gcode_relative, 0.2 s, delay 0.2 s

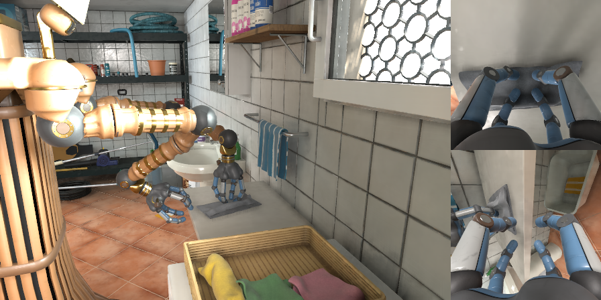R 472 45 9, 81 -4 -59, -38 73 -58, 62, tips 0 -40 179, 41 0 179, 0 41 179, -41 0 179. L 678 63 24, 0 0 -100, 63 77 0, 45, tips 0 32 179, 32 0 179, -1 -33 179, -33 0 179. Base. Camera 252 -1242 611, 29 92 -25, 95 -30 -1

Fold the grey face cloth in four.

T1 G91 G1 X5.8 Y-0.4 Z-0.8
T2 G91 G1 X0.9 Y0.4 Z0.0 A0.1 B-0.2 C-3.8 S48.2
